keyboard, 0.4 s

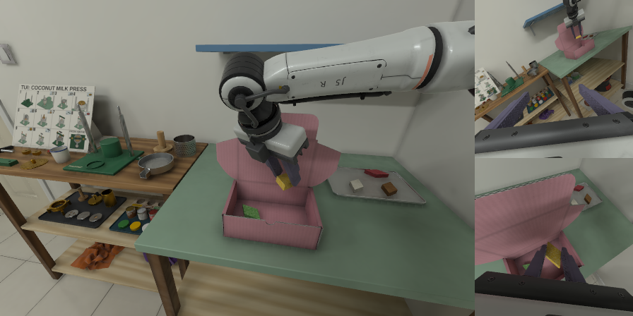R 114 251 387, 41 83 37, 69 -1 -72, 38. L -431 242 37, 46 33 83, 79 28 -55, 128. Base. Head -17 28. Camera 395, 0 47 88, 100 0 0

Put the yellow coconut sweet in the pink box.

R> a26 f34 w21 i3 q1 l2 x3
